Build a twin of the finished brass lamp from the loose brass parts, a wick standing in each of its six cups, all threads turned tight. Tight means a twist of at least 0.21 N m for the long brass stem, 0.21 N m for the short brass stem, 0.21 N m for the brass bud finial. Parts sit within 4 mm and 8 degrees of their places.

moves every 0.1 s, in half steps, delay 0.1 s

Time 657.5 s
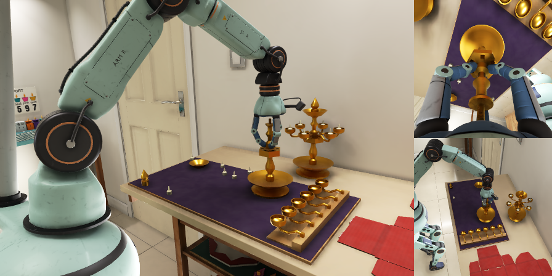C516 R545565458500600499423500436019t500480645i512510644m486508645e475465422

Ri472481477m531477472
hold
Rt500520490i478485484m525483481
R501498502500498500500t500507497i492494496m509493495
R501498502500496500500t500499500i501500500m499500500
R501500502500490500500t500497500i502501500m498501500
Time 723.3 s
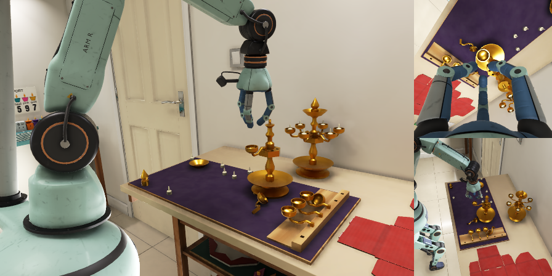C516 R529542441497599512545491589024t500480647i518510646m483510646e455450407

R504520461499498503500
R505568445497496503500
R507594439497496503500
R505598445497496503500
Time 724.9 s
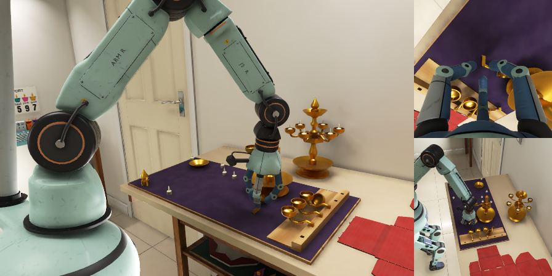C516 R530594423489599508540497592028t500478647i519511646m481511646e482466410

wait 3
R500502500
R500506500
R498508501
R498510501
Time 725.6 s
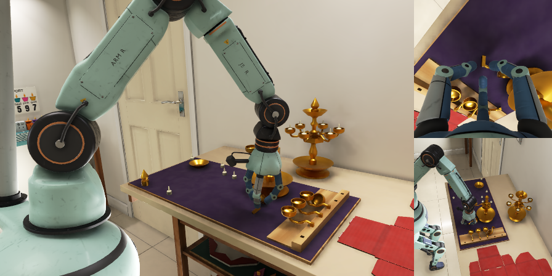C516 R530595423489599508540497592028t500478647i519511646m481511646e482466410

R498512501
R500512500
R498510501
R498510501
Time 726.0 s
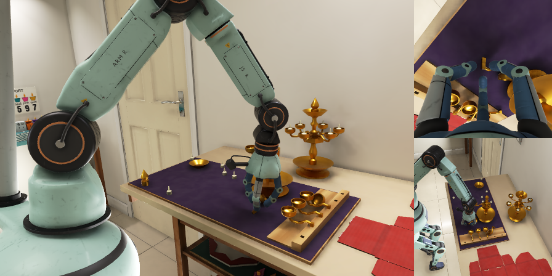C516 R530597423489599508540497592028t500478647i519511646m481511646e484467411

R498512501
R498512501
hold
R500502500
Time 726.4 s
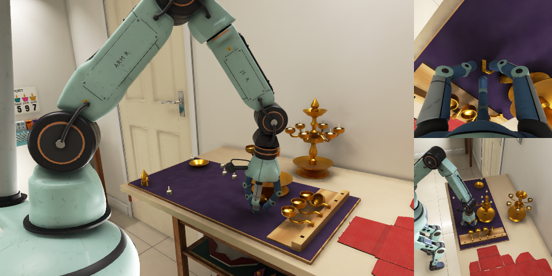C516 R529600423489599508540497592028t500478647i519511646m481511646e485468411

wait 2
Rt500505500i496498500m503498500
hold
Rt500505500i496498500m504498500
Rt500505500i496498500m504498500
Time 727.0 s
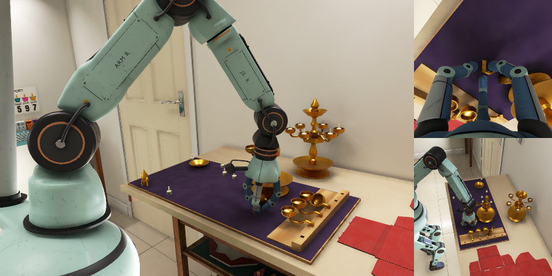C516 R529600423489599508540497592021t500482647i516509646m484510646e485468411

Rt500505500i496498500m504498500
Rt500505500i496498500m504498500
Rt500505500i496498500m504498500
Rt500505500i496498500m504498500
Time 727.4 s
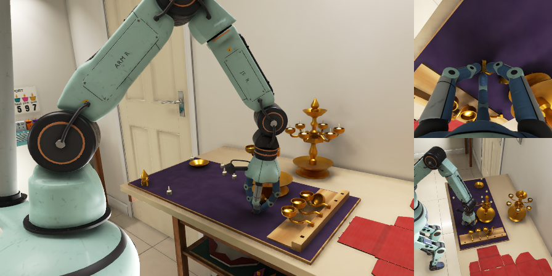C516 R529600423489599508540497592010t500488647i512507647m488507646e485468411

Rt500503500i496497500m500499500
Rt500505497i493496496m507496496
Rt500511494i486492491m514491491
Rt500512493i485491490m516491490
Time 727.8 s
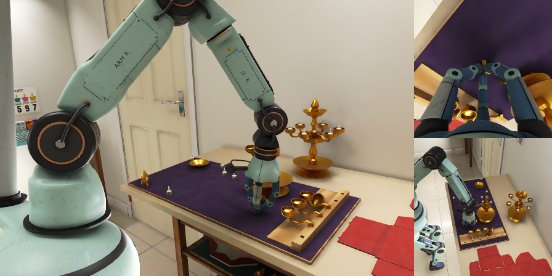C516 R529599423489599508540497592006t500490647i510506647m489506646e485468411

Rt500511494i487493491m513493492
Rt500507496i492496495m505498498
Rt500504497i495498497m501500500
hold
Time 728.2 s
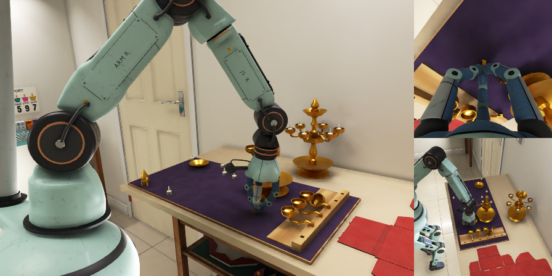C516 R529599423489599508540497592003t500491646i509505646m492504644e485468411

hold
Rt500503499i497498499m501500500
Rt500500501i500499500
Rt500498500i502501500m499501500
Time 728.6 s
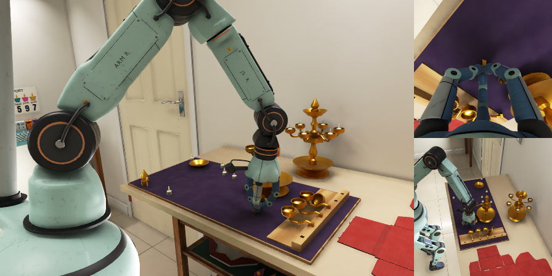C516 R529599423489599508540497592004t500491646i509505646m491505645e485468411

Rt500496500i504502500m497502500
Rt500493499i505504500m494503500
Rt500493500i505504500m492505501
Ri503502501m493504502
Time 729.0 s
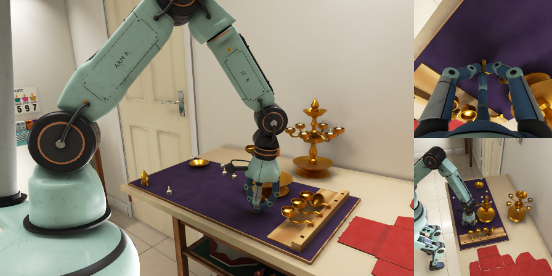C516 R529600423489599508540497592013t500485646i513507646m488507645e485468411

Rm498502502
R500502500
R501506502
R499506503m501499500
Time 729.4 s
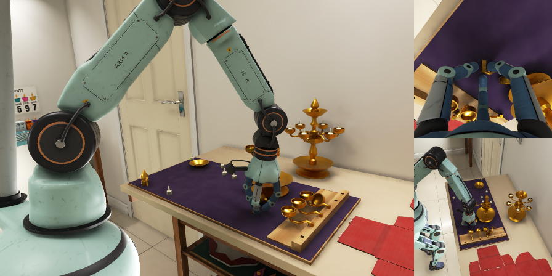C516 R529600423489599508540497592021t500482646i515509647m484510647e485469411

hold
R500500500
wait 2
Rt500504501i496498500m505497500
hold
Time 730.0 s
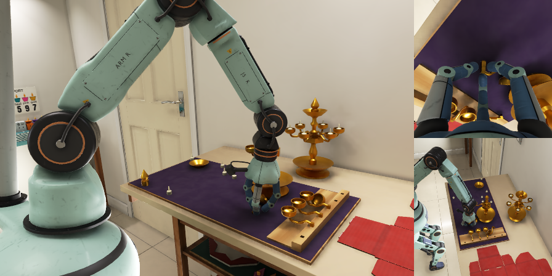C516 R529601424489599508540497592020t500482646i515509647m485509647e485469412

Rt500505500i496498500m505497500
Rt500506500i495497500m505497500
Rt500506500m501500500
Rt500501499i498499499m503499498
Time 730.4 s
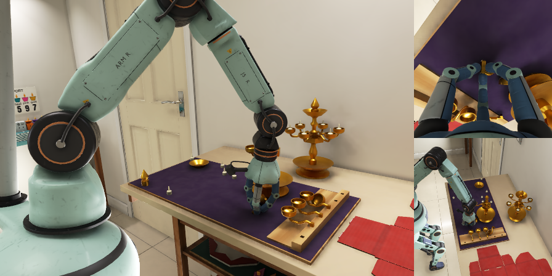C516 R529600424489599508540497592010t500488647i511507647m489506648e485469412

Rt500504497i493496496m508496495
Rt500508495i488493492m514492492
Rt500511494i486491491m515491491
Rm514492492
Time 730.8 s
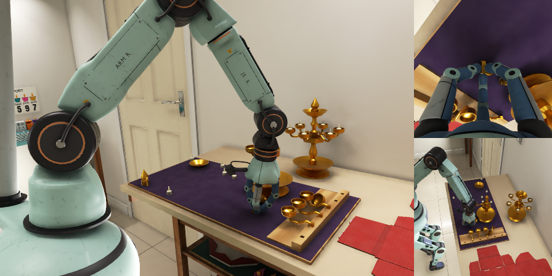C516 R529601424489599508540497592007t500489646i510506647m491505646e485469412

hold
Rm512494493
hold
hold
R490492493
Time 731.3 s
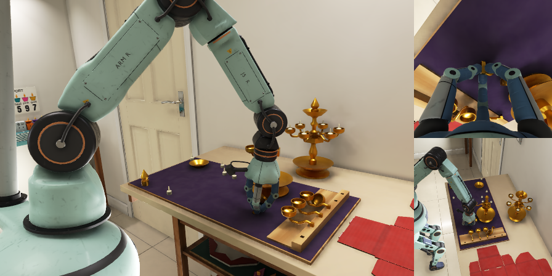C516 R529601424489599508540497592006t500489646i510506647m491504646e485469412

R477484489
R456484490t500507497i488492493m510496495
R437488498t500505498i491493494m508497496
R429494522t500506497i489491493m509498495
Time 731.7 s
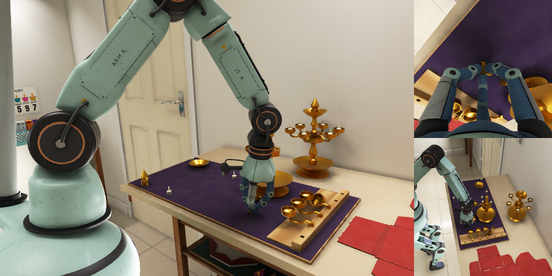C516 R522598422490599508540497592005t500490645i510507647m492504646e479464411

R430498544t500507496i487489491m511497494
R432500553t500508496i485489490m512496493
R434498557i486489490
R439498559502496504500
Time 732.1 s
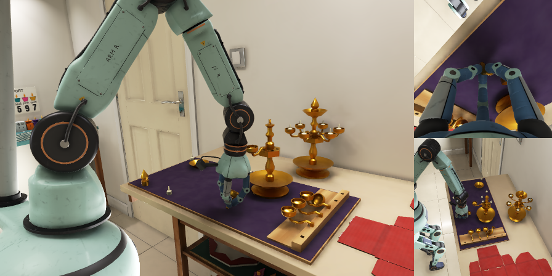C516 R507598432490599508540497592005t500490645i511507647m492504646e471460416

R443498562503490505500m512496494
R445498567503486505500
R449498570502484508500
R451498571502482508500
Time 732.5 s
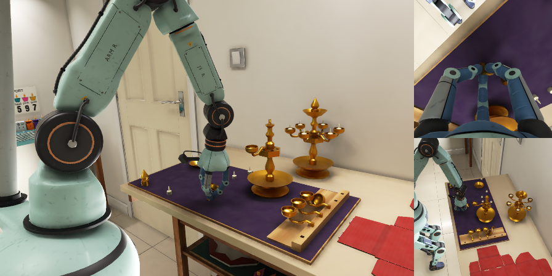C516 R494597446486599507533498594005t500490645i511507647m492504646e466460422

R450498572503482507500
R452500568503484507500
R456502562504486509500i486488490m511497494
R471512542503490505500
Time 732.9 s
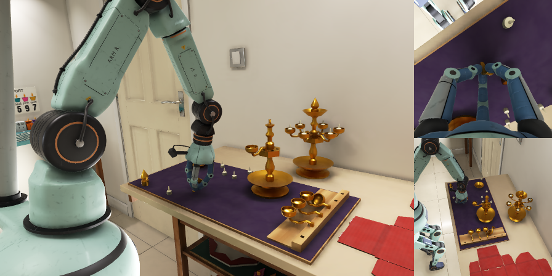C516 R483597461480598506520498598005t500490645i511506647m493504646e463462429

R484520523503494503500
R493516510
hold
hold
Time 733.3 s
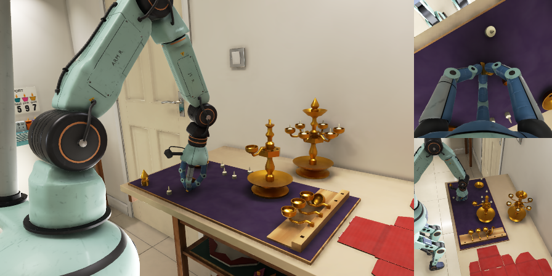C516 R480600466478597507517497599005t500490645i511506647m493504646e464464432

hold
Rt500504498i492494495m505499497
Rt500499500i499500500m501500500
Rt500498500i502501500m498501500
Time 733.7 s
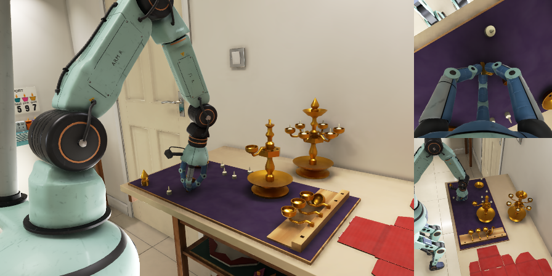C516 R480600466478597507517497599006t500489645i512506647m492504646e464464432

Rt500496500i503502500m497502500
Rt500489500i508505499m489507500
Rt500484501i514508499m483511500
Rt500488501i511506499m486508500
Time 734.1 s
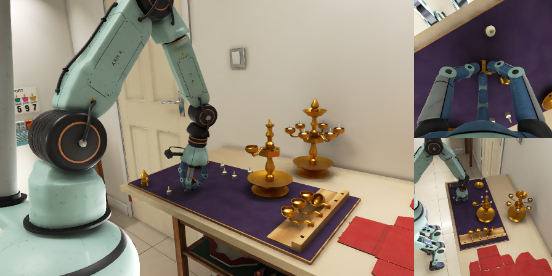C516 R480600466478597507517497599027t500478646i519511646m483510646e464464432

Ri505503500m493504500
hold
hold
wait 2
R500492500
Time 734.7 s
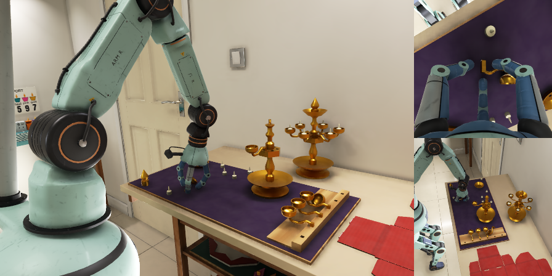C516 R480600466478597507517497599040t500472647i524514646m476514646e464464432

R500476500
R500462500
R500456500
R500456500
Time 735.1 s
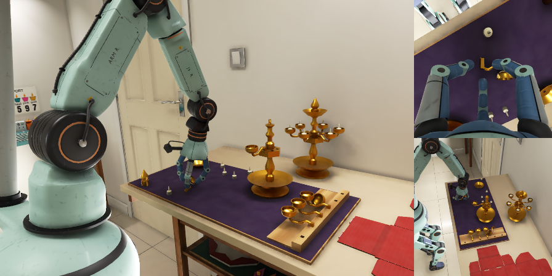C516 R480593466478597507517497599040t500472647i524514646m476514646e461460428

R500466500
R500480500
hold
hold
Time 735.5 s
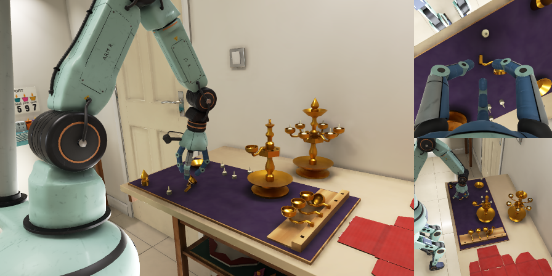C516 R480588466478597507517497599040t500472647i524514646m476514646e458457425

R500500500
hold
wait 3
R503480505498498501500t500497500i502502500m497501500
R505462511499494503500
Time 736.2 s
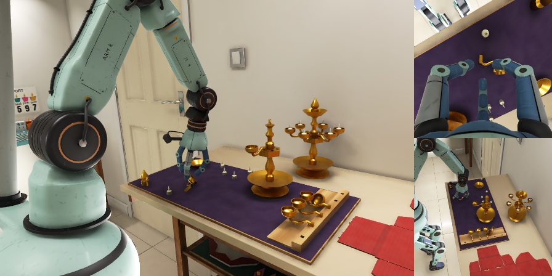C516 R480588466478597507517497599040t500472647i524514646m476514646e458457424

R508468516501484511500
R509486520501474517500
R513498523500468520500i501500500
R513500523501466522500
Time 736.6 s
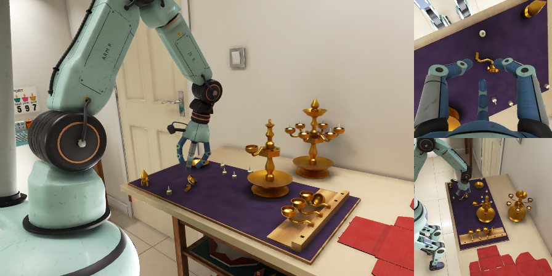C516 R481582469469595503502498600045t500469647i526516646m473515646e461460427

R510502522504468522500
R510502522506470522500
R512502521506470522500
R512502521506470523500
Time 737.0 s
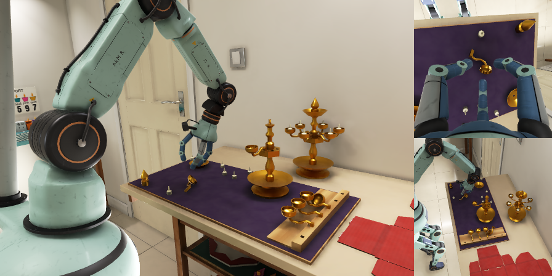C516 R483581474454588495478494597046t500469647i527515647m473515646e469468434

R511502524508470523500
R511502524511472524500
R510504522511474524500
R509506520511474524500
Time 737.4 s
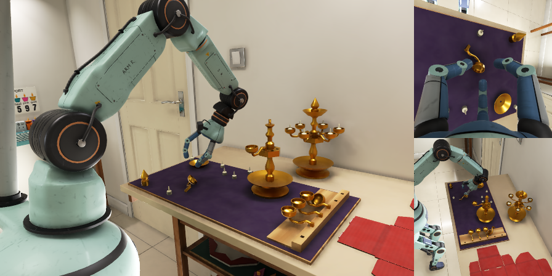C516 R486581479440579489459482589046t500469647i527515647m473515646e476478440

R508514518508482518500
R507524515505490511500
R503534507
R499538503
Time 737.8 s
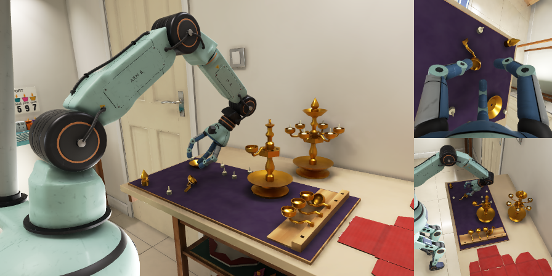C516 R487585482433573485451472583046t500469647i527515647m473515646e481487445

R500534500
R500526500
R500516500
hold
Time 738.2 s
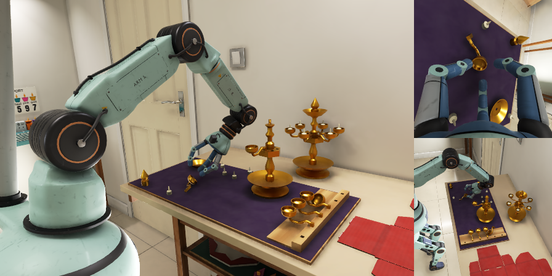C516 R487592482433573485451472583046t500469647i527515647m473515646e482490446

hold
hold
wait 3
R492512497
R484524494498500501500
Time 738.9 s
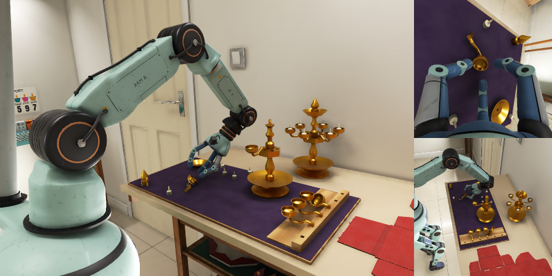C516 R487593482433573485451472583046t500469647i527515647m473515646e482490446

R482526495
R485524496
R488520497
R488514497
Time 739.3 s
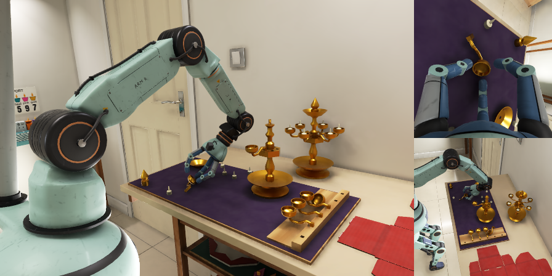C516 R483598481433572485451472583046t500469647i527515647m473515646e482492448

R493508499
hold
Rm500500501
Rm499500501
Rt500506500i495497500m503498501
Rt500504500i497499500m502499501
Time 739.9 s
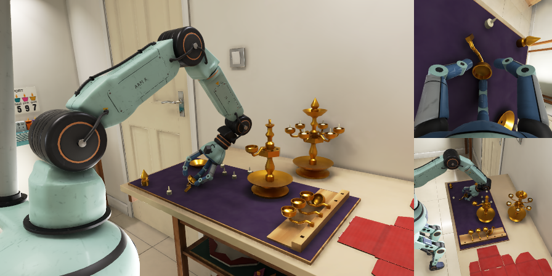C516 R482599481433573485451472583045t500470647i527515647m474515646e482492448

Rt500505498i493496498m506496498
Rt500510497i487492495m513492495
Rt500511496i486492494m514492494
Rt500508498i492495497m510494497
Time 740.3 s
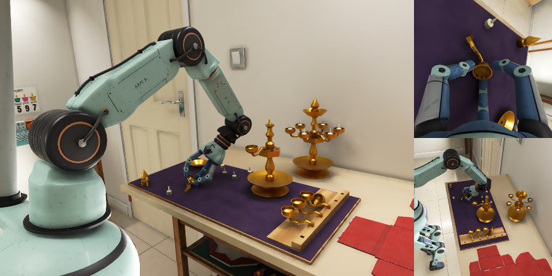C516 R482600481433572485451472583033t500475646i520511645m478513646e482492448

Rt500509497i490495496m511493496
Rm511493495
hold
hold
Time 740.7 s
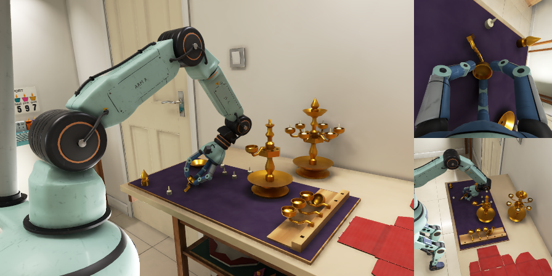C516 R482600481433572485451472583032t500476646i520511645m479513646e482492448

R500478500
R500458500501500497500
R500456500502500490500
R500464500504498485500t500510496i490494495m511492495
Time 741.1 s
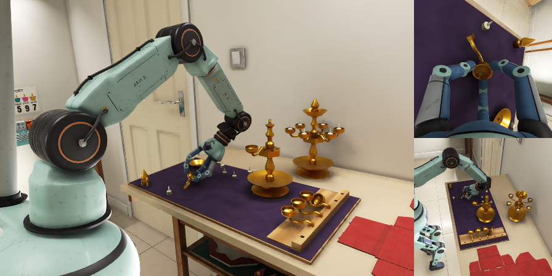C516 R482594481434574485451473583032t500476646i520511645m479513646e479486446

R498474501504498476500t500511495i488493494m513491494
R497482499505500469500t500513495i486491493m515490493
R497486499508500465500t500514494i485491493m516490492
R497486499508500465500
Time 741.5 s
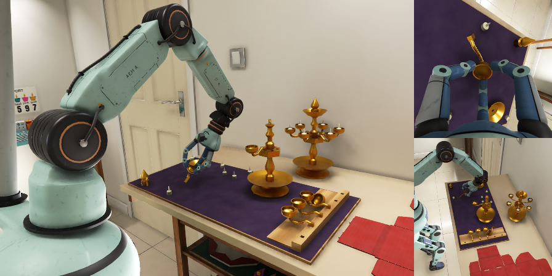C516 R482589481450586488446480582032t500476646i519511645m479512646e470474441

R497486499508500465500
R497486499507500464500
R496486500507500464500
R496486500508500465500
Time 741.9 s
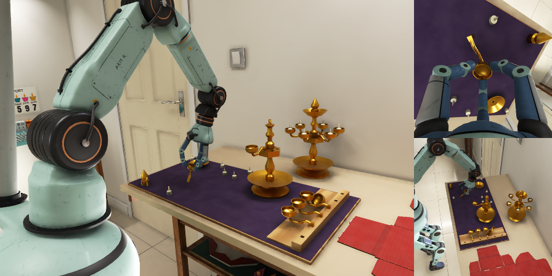C516 R482587481475597494442490581031t500476646i519511645m479512646e460464435

R497488497506500466500
R497488499506500466500
R496492502504500480500
R498496501
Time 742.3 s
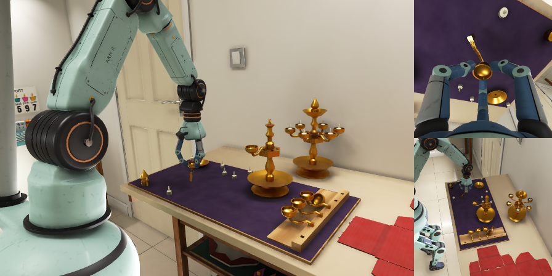C516 R482585481499600500440500580031t500476646i519511645m479512646e453458431

R502498499499500498500
R500500500
hold
hold
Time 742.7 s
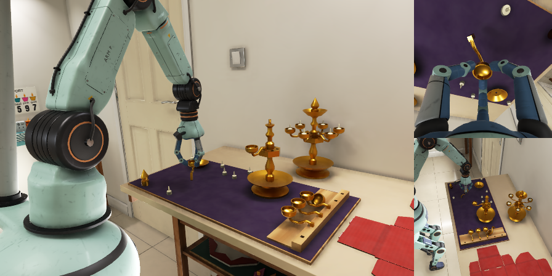C516 R482585481501600499441501580031t500476646i519511645m479512646e453458431

hold
R502472499
R506446499
R530430497499508498500
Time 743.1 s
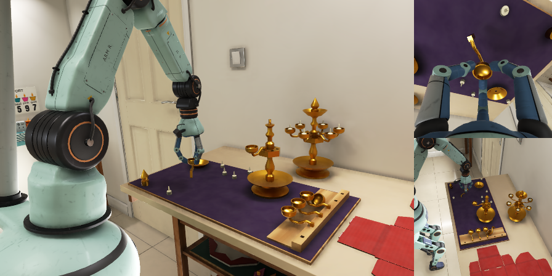C516 R483579481501600499441501580031t500476646i519511645m479512646e451456428

R557424495498518496500
R580426492499524494500
R592432490498528492500
R597434490498528492500
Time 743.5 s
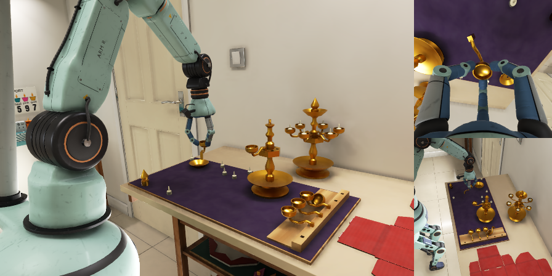C516 R499563479505600499455503589031t500476646i519511645m479512646e452454422

R600434491498528492500
R599436489498530490500
R597438490498530490500i486490492
R597436490500530491500
